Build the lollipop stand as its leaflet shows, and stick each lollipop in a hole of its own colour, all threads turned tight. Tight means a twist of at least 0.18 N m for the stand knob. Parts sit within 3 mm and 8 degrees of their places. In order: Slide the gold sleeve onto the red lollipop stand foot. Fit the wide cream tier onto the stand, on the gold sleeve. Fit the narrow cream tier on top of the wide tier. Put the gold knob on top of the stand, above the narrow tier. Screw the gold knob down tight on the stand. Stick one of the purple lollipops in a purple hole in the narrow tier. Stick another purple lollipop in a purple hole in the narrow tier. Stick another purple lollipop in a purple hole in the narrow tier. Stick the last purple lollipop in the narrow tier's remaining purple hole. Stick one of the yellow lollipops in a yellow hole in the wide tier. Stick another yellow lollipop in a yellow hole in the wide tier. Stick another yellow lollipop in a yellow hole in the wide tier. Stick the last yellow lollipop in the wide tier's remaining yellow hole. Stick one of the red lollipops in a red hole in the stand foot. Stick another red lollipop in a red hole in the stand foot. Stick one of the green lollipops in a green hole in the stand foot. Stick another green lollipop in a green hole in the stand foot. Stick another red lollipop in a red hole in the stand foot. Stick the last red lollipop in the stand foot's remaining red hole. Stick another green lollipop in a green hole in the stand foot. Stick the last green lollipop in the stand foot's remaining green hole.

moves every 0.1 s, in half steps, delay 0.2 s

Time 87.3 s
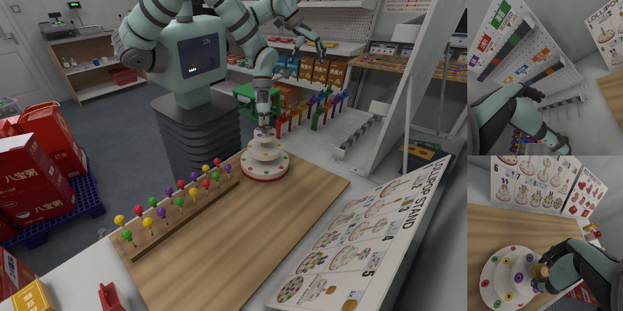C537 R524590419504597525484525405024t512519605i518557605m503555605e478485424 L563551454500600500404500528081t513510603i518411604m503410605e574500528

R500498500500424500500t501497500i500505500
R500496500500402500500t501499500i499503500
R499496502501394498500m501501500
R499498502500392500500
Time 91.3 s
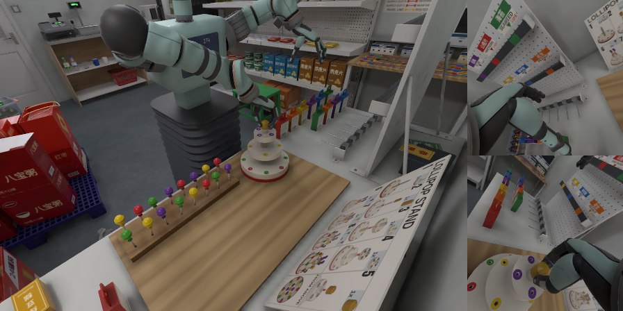C537 R524591419499600500600501494017t510525604i514555605m503553604e451512379 L563551455500600500404500528081t513510603i518411604m503410605e574500528

R497498496500542500500
R497498496500516500500
Rt513531487
R493498496499502502500
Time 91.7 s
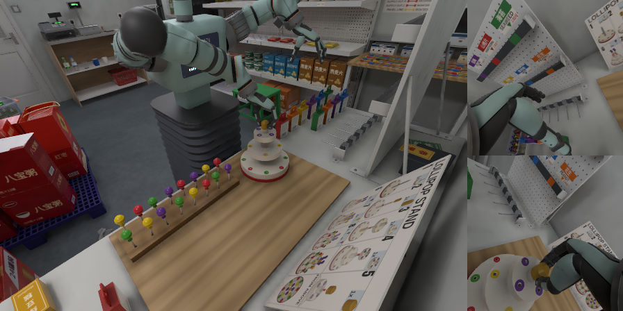C537 R524591420500600500589500455017t506524603i515554605m503553604e457512382 L563551455500600500404500528081t513510603i518411604m503410605e574500528

hold
hold
R495498497500518500500t514531486
R495498497500538500500
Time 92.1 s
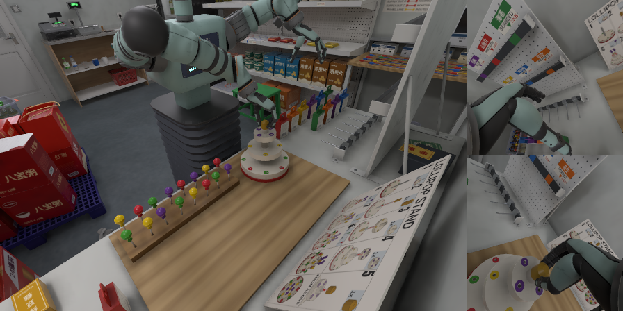C537 R524591420500600500589500454017t506524603i515554605m503553604e457512383 L563551455500600500404500528081t513510603i518411604m503410605e574500528

R495498497499544502500e536482529
R495498497499538502500
R494498499499524502500t515532486
hold
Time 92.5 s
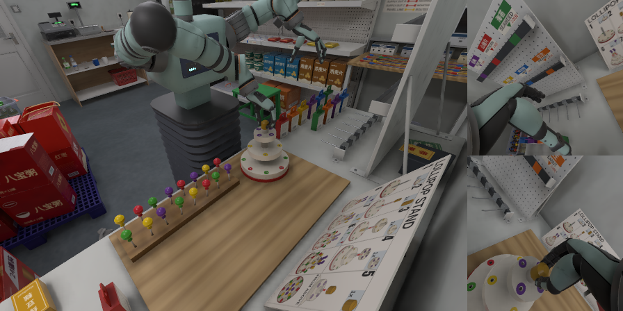C537 R524591419500600500573500432017t506524603i515554605m503553604e463509388 L563551455500600500404500528081t513510603i518411604m503410605e574500528

R494498499500504500500
Rt517532485
hold
Rt514530488i502480491m500492497
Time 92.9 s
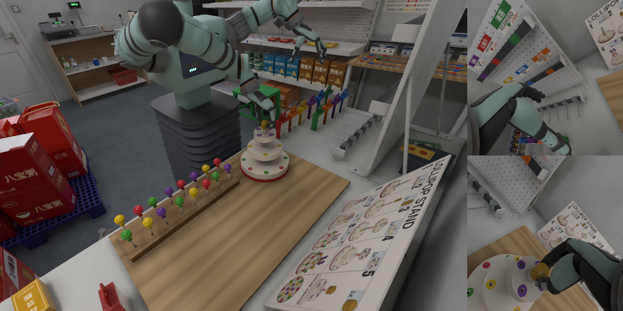C537 R524591419501600500571499429017t506524603i515554605m503553604e464508388 L563551454500600500404500528081t513510603i518411604m503410605e574500528

Rt508514497i501491497m500496499
Rt500499500i499500500m500501500
Ri498501500
Rt499498500i499501500m500502500
